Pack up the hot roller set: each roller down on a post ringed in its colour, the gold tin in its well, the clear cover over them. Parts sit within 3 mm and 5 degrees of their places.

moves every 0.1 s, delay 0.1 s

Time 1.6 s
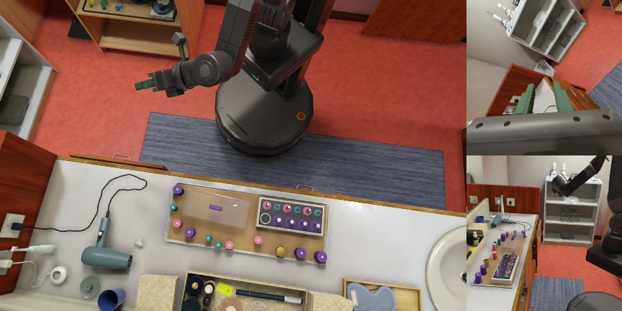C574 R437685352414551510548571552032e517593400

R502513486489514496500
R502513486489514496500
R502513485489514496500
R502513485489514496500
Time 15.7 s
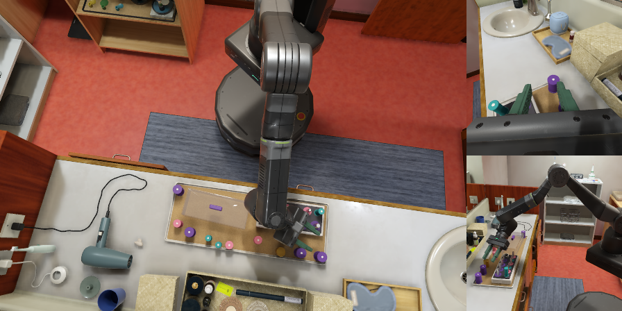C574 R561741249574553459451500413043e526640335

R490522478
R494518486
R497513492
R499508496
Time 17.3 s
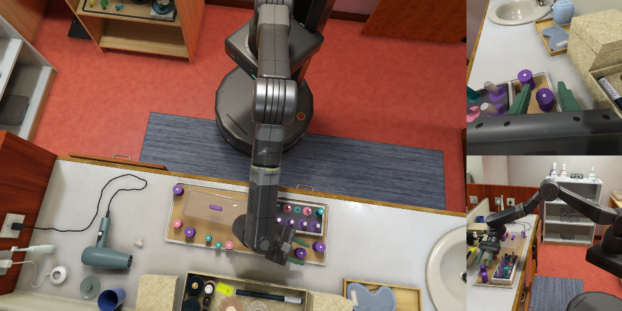C574 R557752241579553471465500406046e522660325

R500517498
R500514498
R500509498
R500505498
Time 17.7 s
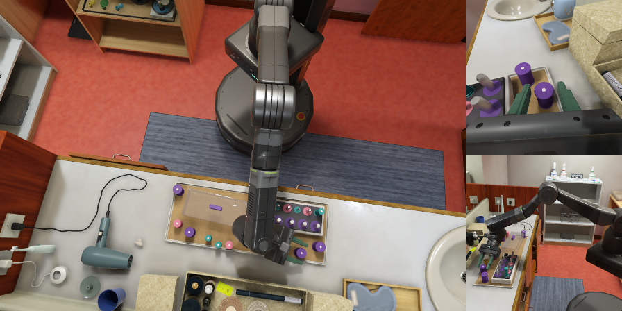C574 R557757241579553471466500406046e522664324

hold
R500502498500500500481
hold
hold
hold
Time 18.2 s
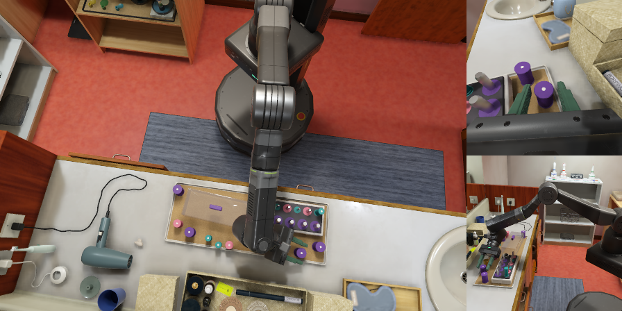C574 R557757241579553471466500406036e522664324

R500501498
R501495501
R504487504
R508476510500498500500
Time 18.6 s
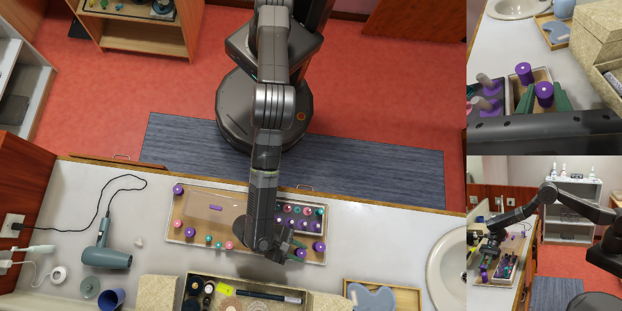C574 R557756242579553471466500406031e522663324

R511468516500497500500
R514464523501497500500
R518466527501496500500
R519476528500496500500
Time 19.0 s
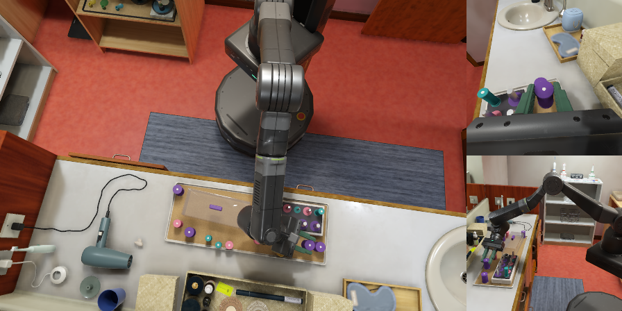C574 R562742250580553473468500405031e525648330

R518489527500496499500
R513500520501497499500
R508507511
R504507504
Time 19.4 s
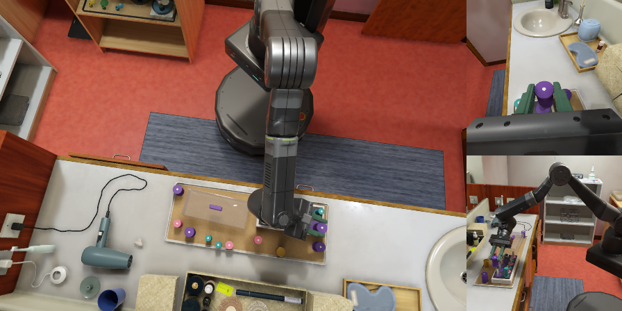C574 R569735262582553477473500404031e528638336

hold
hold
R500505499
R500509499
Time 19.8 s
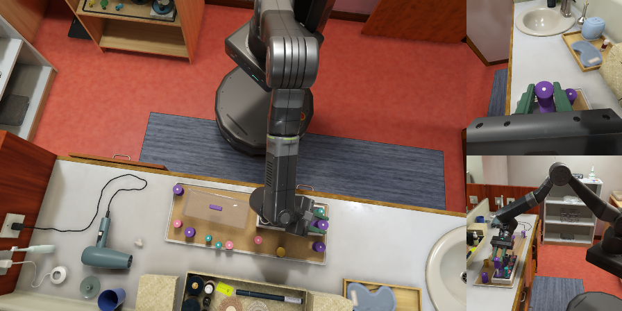C574 R570737263582553478474500404031e529638336

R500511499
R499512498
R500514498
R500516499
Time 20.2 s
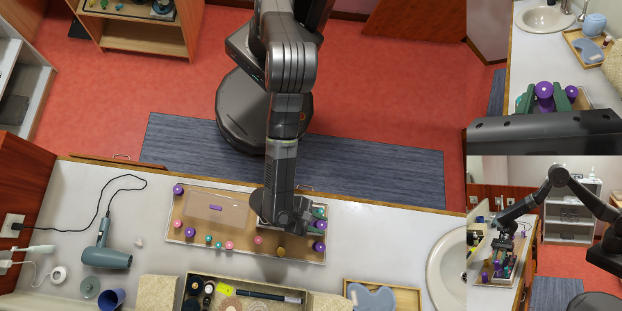C574 R570741263582553478474500404031e528640335

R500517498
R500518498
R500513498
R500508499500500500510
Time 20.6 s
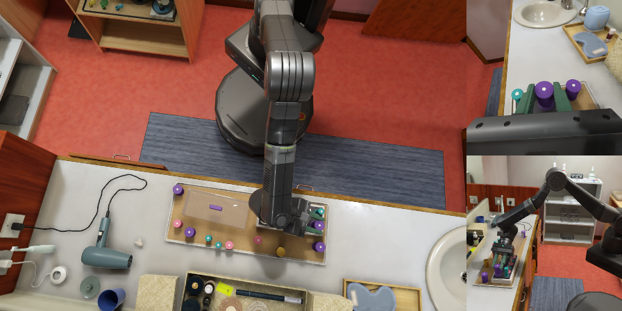C574 R570747263582553478474500403031e528645332

R499505499500500500507
hold
hold
R500502498
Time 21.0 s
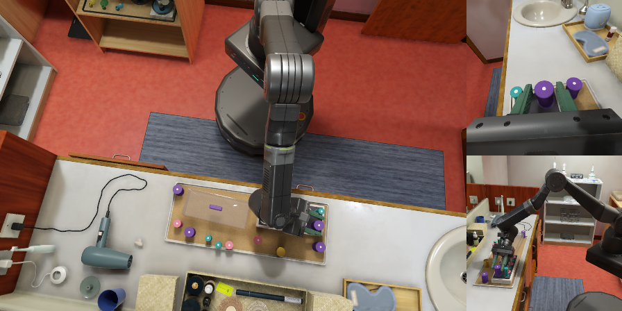C574 R570749263582553478474500404041e528646332

hold
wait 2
R500494498
R500485497500499500508
R501475493500498500500
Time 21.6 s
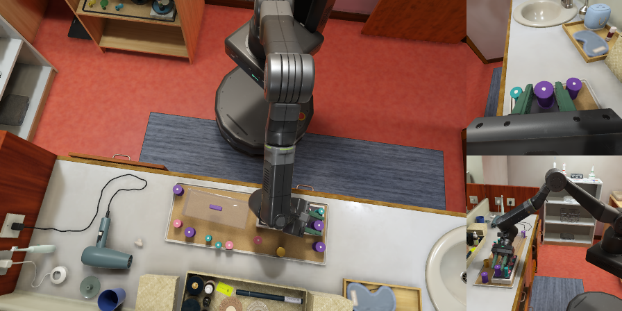C574 R570747263582553478474500404038e528645332

R502472486500496500500
R504488472500493500500
R506511460501490500500
R505527463501490500500
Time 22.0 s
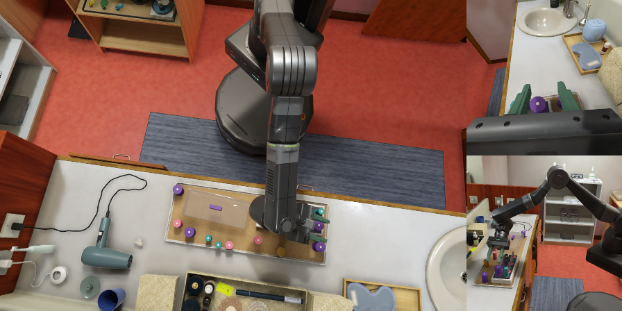C574 R571737257583553483480500402046e529644332

R503530475500493500500
R501525486
R501518493499499500500
R500511496
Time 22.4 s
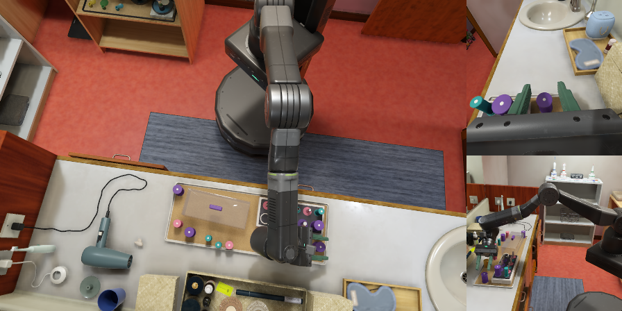C574 R573748246584553493491501400046e530664324

hold
hold
hold
R500498500
R500495502501500500496
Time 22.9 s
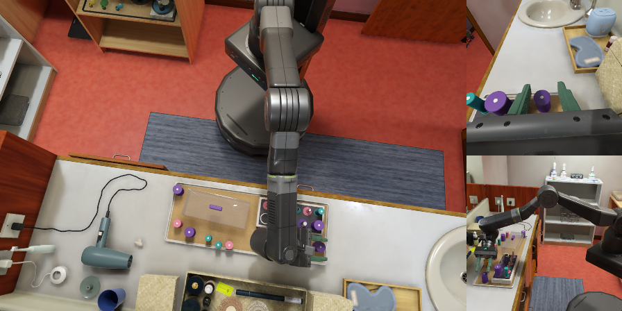C574 R573750245584553493491500400046e530666323

R500500501
R500508500
R500512499
R500512498
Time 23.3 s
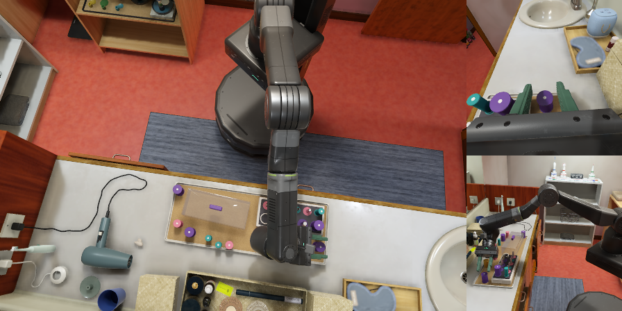C574 R573750247584553493491500400042e530665324

R500514498
R500516498
R499514498
R499509498
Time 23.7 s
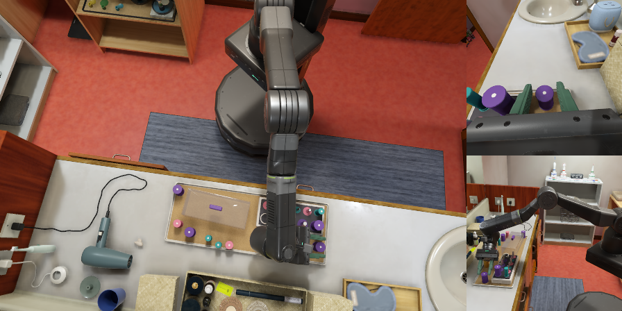C574 R573755247584553493492500400042e530668323

R500505498
hold
R500503498500501500486
hold
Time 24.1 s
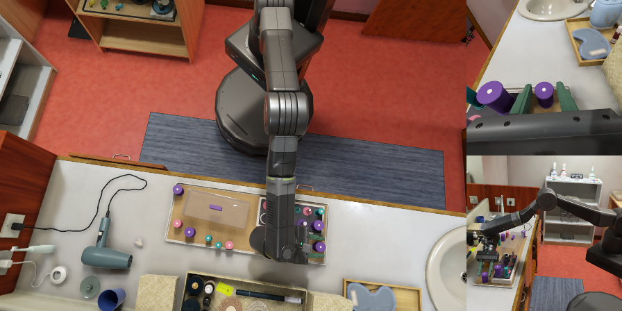C574 R573757247584553493491500400042e530670322

R500502497
hold
R500502498
hold
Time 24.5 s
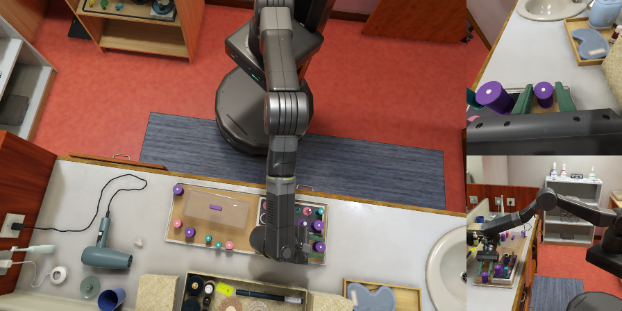C574 R573757247584553492491500400032e530669322

R500501498
R500496498500500499496
R500489498
R499479499500500500500
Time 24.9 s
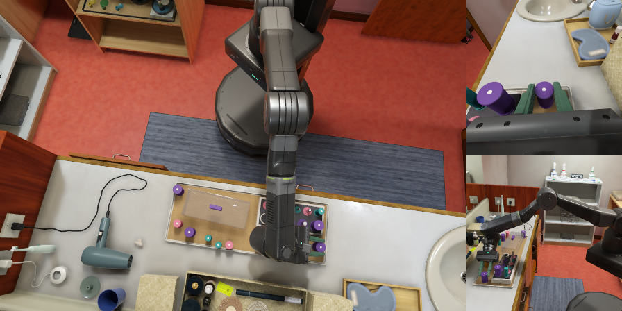C574 R573756247585553492491500400031e530669322

R498470501500501500500
R495464505500504500500
R491461510501507500500
R486464517501510500500
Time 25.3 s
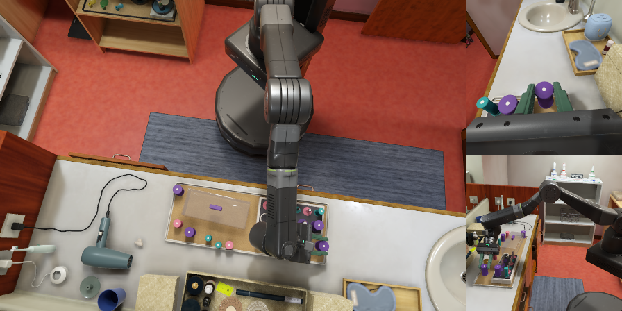C574 R572743248584553489487500401031e529657326

R482471522500513500500
R480481524500515500500
R480493524501514501500
R486508518501511501500
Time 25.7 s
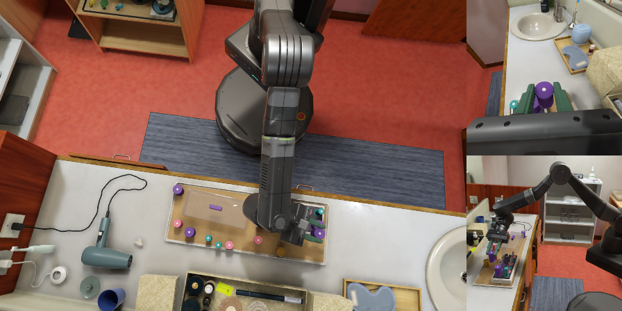C574 R564729258581553473468500405031e526635338

R492519510500507500500
R496521503
R498517500
R500509498
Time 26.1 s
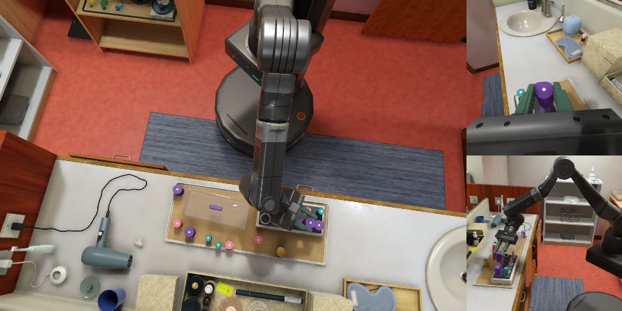C574 R559734264577553464458500409031e523632341

R500504498
hold
hold
R500505499
R500509499
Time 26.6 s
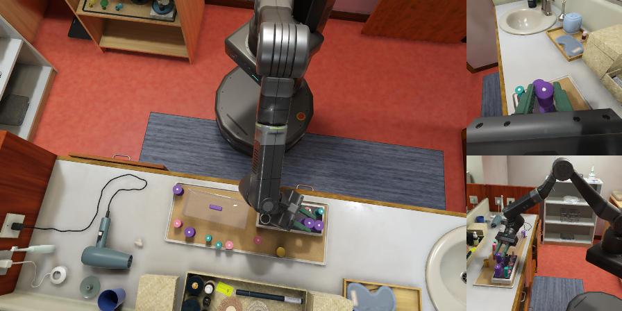C574 R559736264577553464458500409031e523633340

R500511499
R500512499
R500513498
R500515498
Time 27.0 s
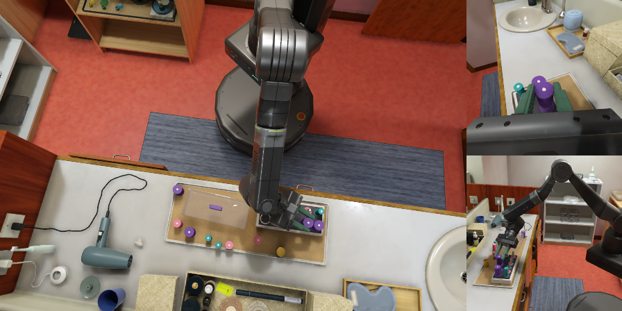C574 R559740264577553464458500409031e523635338

R500518498
R500518498
R500513499
R500508499500501500510
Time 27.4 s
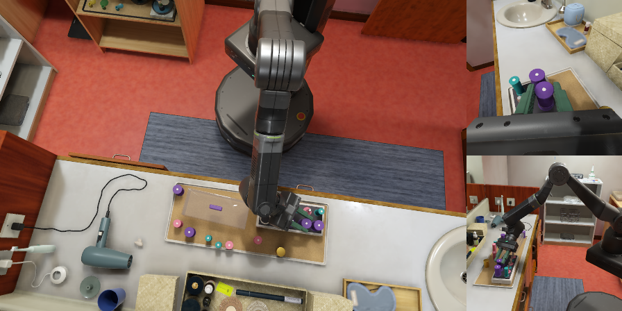C574 R559746264577553464458500409031e523640335

R500504499500501500507
R500503498501500500500
hold
hold
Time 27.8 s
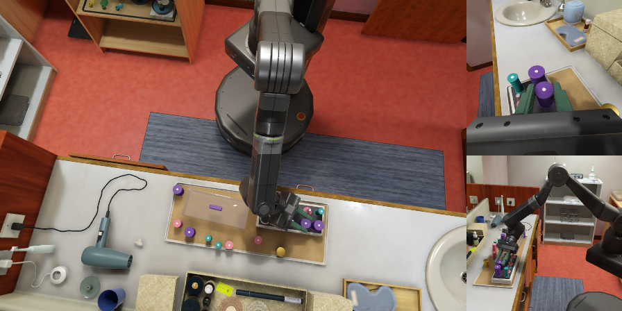C574 R559748264577553464457500410031e523641335

hold
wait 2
R500496499
R499488499
R496479497500499500500
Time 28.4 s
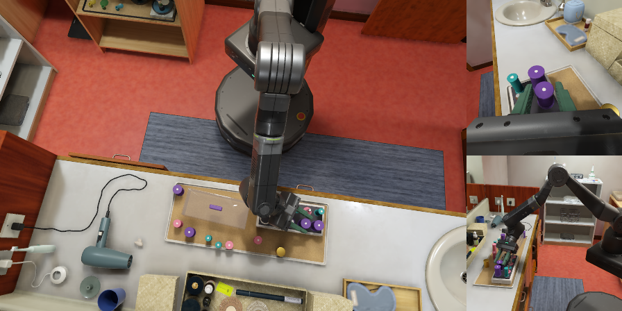C574 R559747264577553464457500410038e523640335

R490474495500498501496
R476482490501495502500
R463495486501492503500
R457508484501492503500
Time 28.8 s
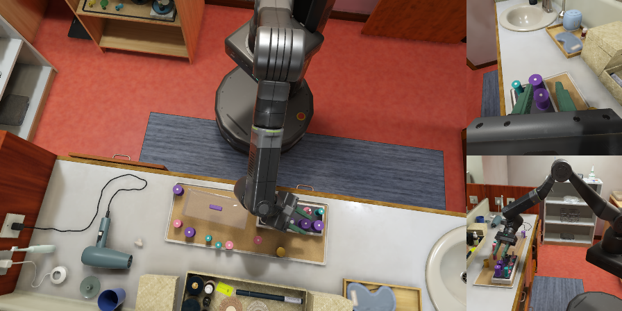C574 R554737263577555467461500408038e521635338

R458516484501492503500
R460521485501492503500
R462523486501493503500
R467522488501494502500
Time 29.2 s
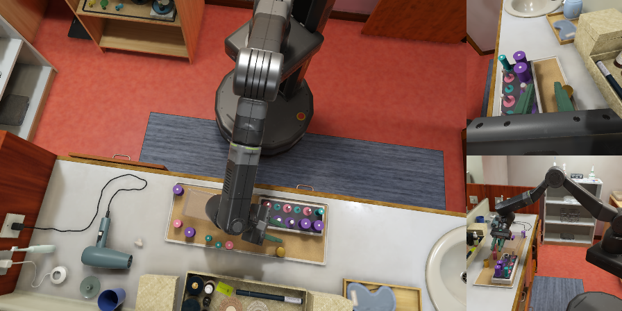C574 R536742256578559478473500404034e511647333

R474519489501495502500
R481514491501496502500
R488509494
R493505496500499501500
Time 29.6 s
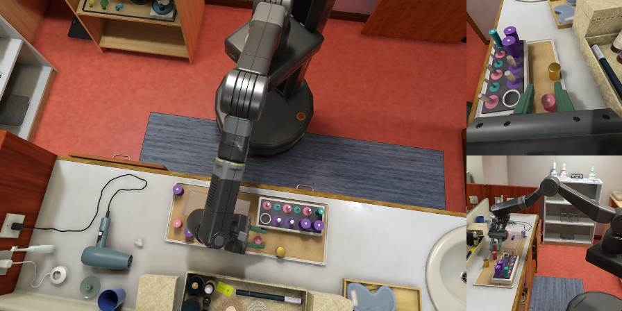C574 R524749252578561486481501402034e505660328

hold
R500502498
hold
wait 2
R500502497
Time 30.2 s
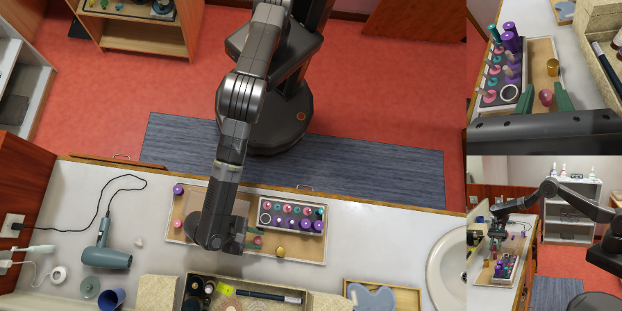C574 R522750252577562486482500402034e504661328

hold
hold
hold
R500506498500500499500
R500510497
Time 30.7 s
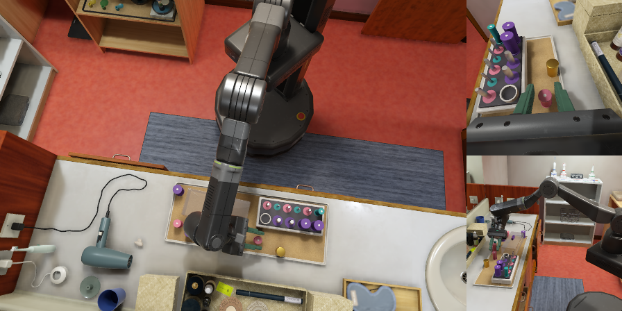C574 R522750252577562486482500402034e505661328

R499514497
R500516498
R500514499
R500509498
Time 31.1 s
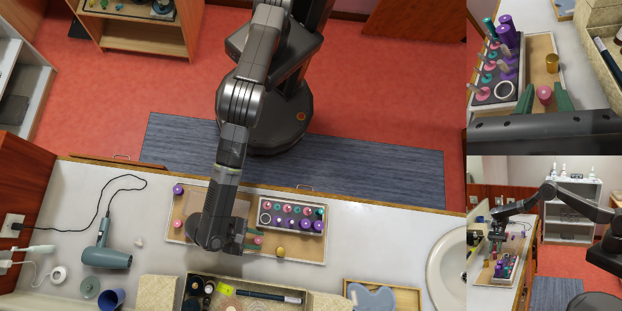C574 R522756251578561486482500402034e504665327

R499506498
hold
hold
R500502498500500500487
hold
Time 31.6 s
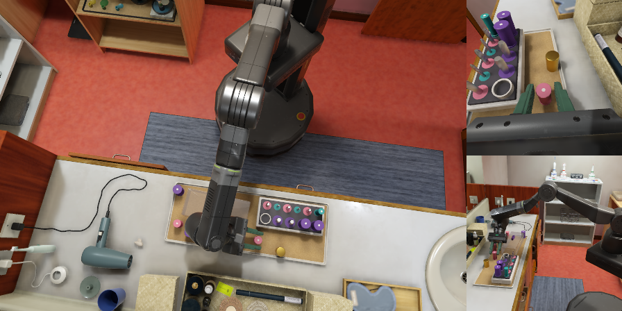C574 R522757251578561486482500402034e504666326

hold
hold
R500501498
R501494499
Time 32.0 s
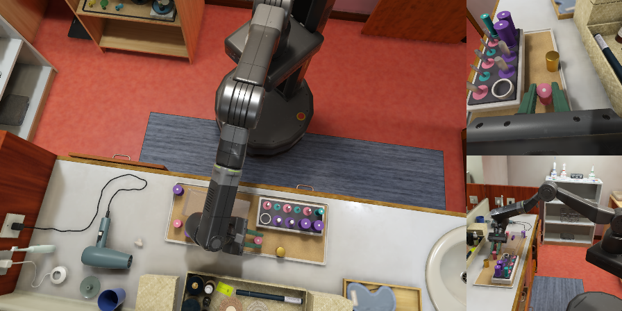C574 R522757251578561486482500402025e504666326

R503486500
R510476504500502500500
R519469508500504500500
R528466513500505500500
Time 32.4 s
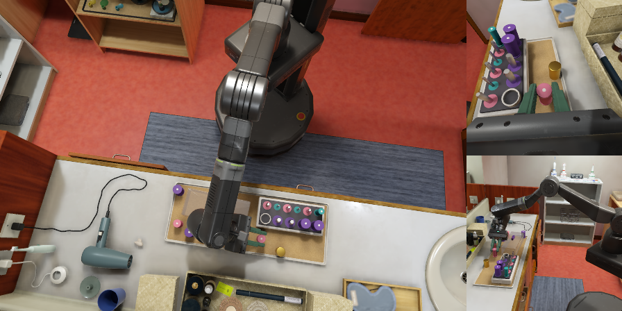C574 R525748253577561484480500402025e505659328

R534469517501505500500
R538474519501506500500
R541479520500507500500
R542486522500507500500
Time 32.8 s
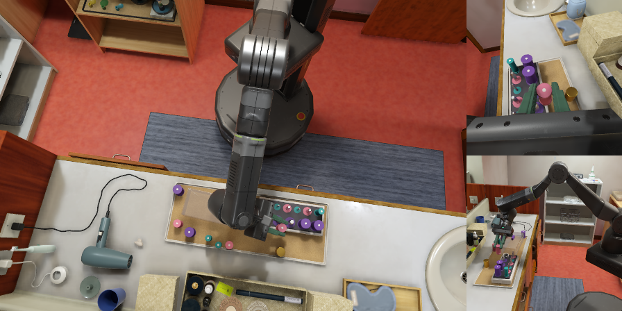C574 R541735262575561477471500404025e514639337

R542493522501507500500
R539502519501507500500
R532510516500506500500
R522513511500504500500
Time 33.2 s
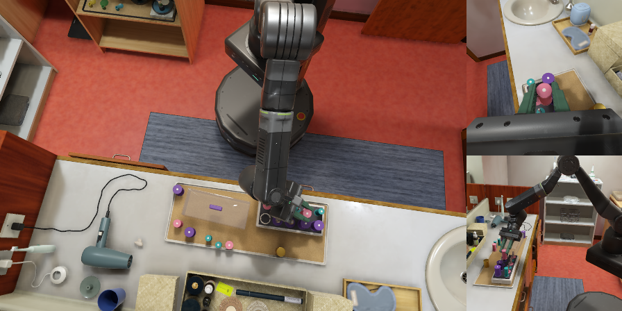C574 R559732272572562469460500408025e525626345

R513512505
R506508501500501500500
hold
hold
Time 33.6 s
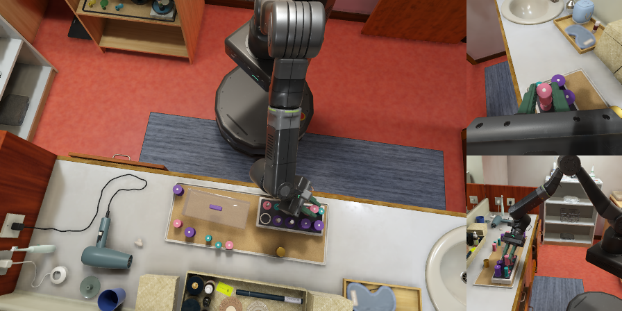C574 R564736275571562466457500410025e529625346

hold
R500506499
R500509499
R500511499
R500512499
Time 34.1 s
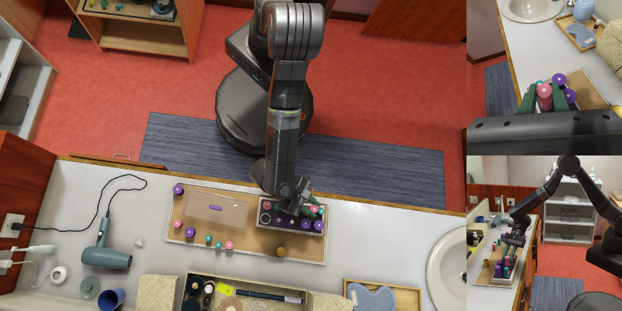C574 R564738275571562466457500410025e529626345

R500513499
R500515498
R500518498
R500518498
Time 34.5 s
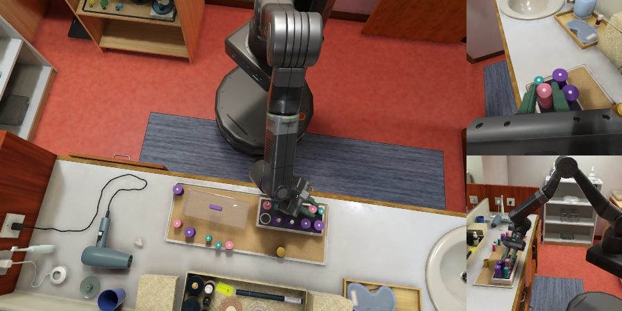C574 R564743275571562466457500410025e528629343

R500513499
R500508499500500500510
R500505499500500500507
hold
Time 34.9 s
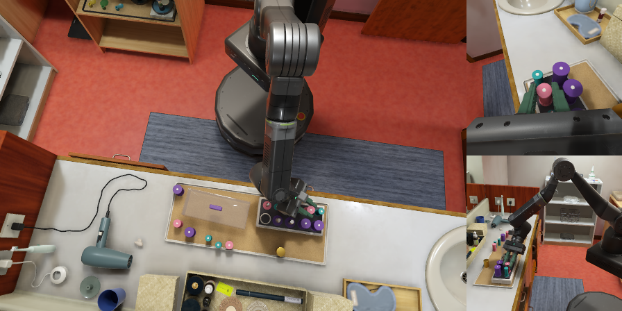C574 R564748275571562466457500410025e528633340

hold
hold
hold
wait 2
R499494498
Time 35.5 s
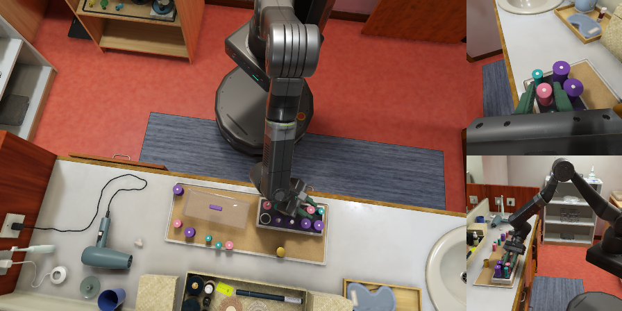C574 R564748275571561466457500410032e528633340

R499485498
R500473498
R498468495500500499511
R487480480500503498500
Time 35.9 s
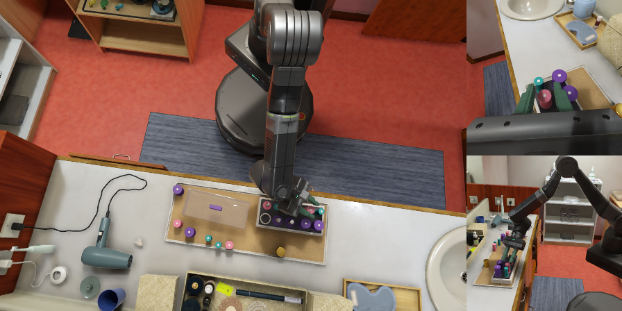C574 R564739275571561466457499410032e528628343

R476499464499505497500
R471512458499506497500
R471518459498506497500
R473521461498506497500
